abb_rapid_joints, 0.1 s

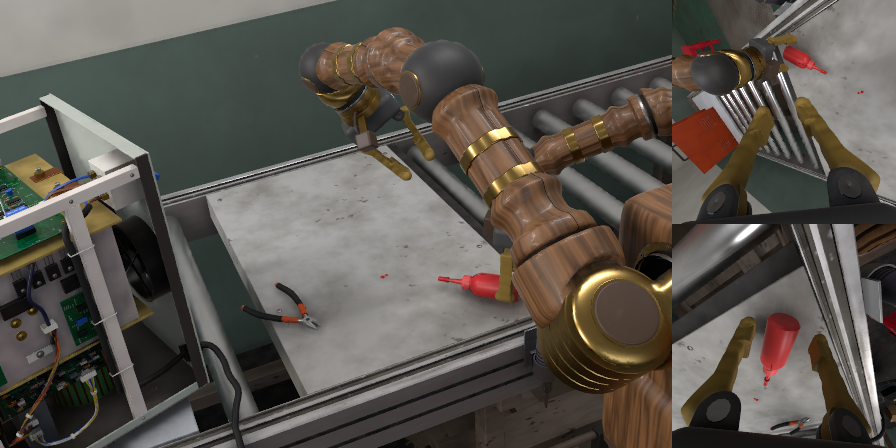R joints 95 -4 65 66 103 67 -160, 503 63 45, 3 3 -100, -73 69 0, 68. L joints 126 3 -9 54 38 -88 -25, 577 190 271, -14 -56 -82, 13 81 -57, 30. Torso joints 329. Camera -462 639 876, 81 -24 -53, -35 -93 -11
T_ROB_R: MoveAbsJ [94.7,-4.0,65.3,66.2,102.9,66.6,-159.5], vmax, fine, tool0;
T_ROB_R: g_MoveTo 67.9;
T_ROB_L: MoveAbsJ [126.4,3.1,-9.1,54.0,37.5,-87.9,-25.4], vmax, fine, tool0;
T_ROB_L: g_MoveTo 29.7;
Set_torso [328.7];

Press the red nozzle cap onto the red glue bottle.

T_ROB_R: MoveAbsJ [99.8,-2.4,68.3,69.1,105.6,70.8,-159.1], vmax, fine, tool0;
